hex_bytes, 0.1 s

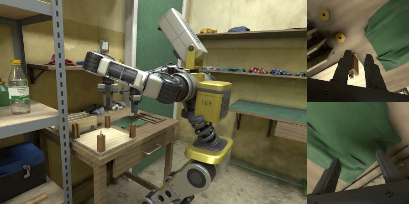R -107 320 1087, 0 100 -1, -37 1 93, 62. L -251 249 991, 0 100 0, 99 0 17, 24. Base. Camera 1182, 1 22 98, 100 -6 0

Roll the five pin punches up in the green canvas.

81888781480080189D7048428358448008007D7C84800800800
